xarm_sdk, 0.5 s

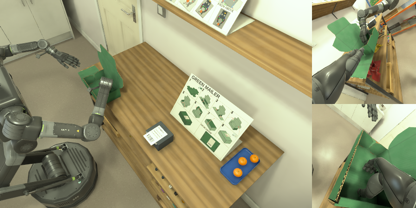R 518 -23 837, 2 1 -100, 21 98 1, 62, tips 9 8 123, 21 85 125, 4 85 125, -12 87 122, -27 88 109. L 412 311 886, 15 -24 -96, -50 82 -28, 30, tips 55 -104 75, 27 -143 97, 4 -153 102, -18 -145 98, -40 -123 85. Base. Camera 204 -1021 1932, 38 51 -78, 80 -60 0
right.set_servo_cartesian([517.9, -23.4, 836.7, 179.2, 1.0, 168.0])
right.set_gripper_position(551)
right.move_thumb(9.3, 7.7, 123.4)
right.move_index(20.6, 85.0, 125.1)
right.move_middle(4.1, 84.9, 124.9)
right.move_ring(-12.4, 86.5, 121.6)
right.move_little(-27.3, 88.2, 109.3)
left.set_servo_cartesian([412.2, 310.9, 886.1, -163.6, 0.2, -148.6])
left.set_gripper_position(261)
left.move_thumb(55.0, -103.8, 74.5)
left.move_index(26.9, -143.4, 97.1)
left.move_middle(4.4, -153.2, 102.0)
left.move_ring(-17.7, -144.6, 97.5)
left.move_little(-40.2, -122.9, 85.4)
base.move(0.0, 0.0, 0.0)

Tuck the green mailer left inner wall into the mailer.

right.set_servo_cartesian([514.5, -24.9, 819.6, 178.3, 0.1, 168.0])
right.set_gripper_position(543)
right.move_thumb(15.0, 9.4, 124.5)
right.move_index(20.9, 85.6, 125.2)
right.move_middle(4.1, 85.0, 125.0)
right.move_ring(-12.4, 86.3, 121.6)
right.move_little(-27.1, 88.3, 108.8)
left.set_servo_cartesian([368.2, 308.2, 847.5, -160.9, 0.0, -139.5])
left.move_index(26.8, -143.4, 97.1)
left.move_middle(4.4, -153.3, 102.0)
left.move_ring(-17.3, -145.0, 96.8)
left.move_little(-40.4, -122.5, 84.8)
base.move(0.2, 0.0, 0.0)
